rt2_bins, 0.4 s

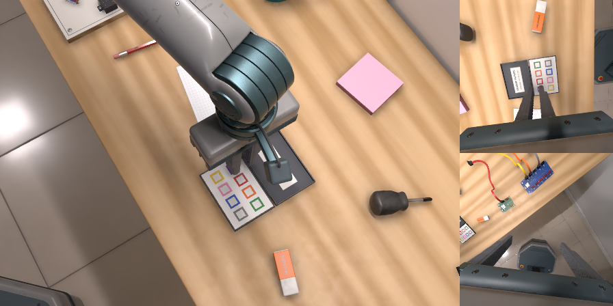R 595 95 1041, 0 0 -100, 0 -100 0, 128. L 507 513 841, -1 0 -100, -71 -71 0, 15. Camera 540 273 1561, -7 33 -94, 97 23 1

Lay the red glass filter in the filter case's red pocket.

0 128 128 128 128 128 128 0 127 128 128 128 128 128 226
